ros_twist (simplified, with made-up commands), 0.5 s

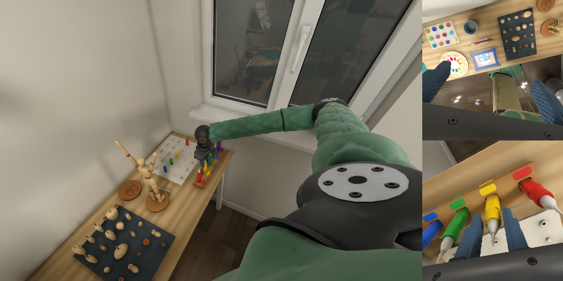R 635 -389 898, 0 0 -100, -27 96 0, 28. L 563 308 1551, 0 0 -100, 0 -100 0, 110. Base. Head -37 43. Camera 128 -50 1652, 58 -43 -69, -60 -80 0

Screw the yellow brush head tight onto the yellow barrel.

right_twist: {linear: {x: 0.000, y: 0.000, z: -0.001}, angular: {x: -0.01, y: 0.00, z: -1.57}}
right_gripper: {position: 0.017}
left_twist: {linear: {x: 0.000, y: 0.000, z: 0.000}, angular: {x: 0.00, y: 0.00, z: 0.00}}
left_gripper: {position: 0.110}
cmd_vel: {linear: {x: 0.000, y: 0.000}, angular: {z: 0.000}}
head: {pan: 0.00, tilt: 0.00}
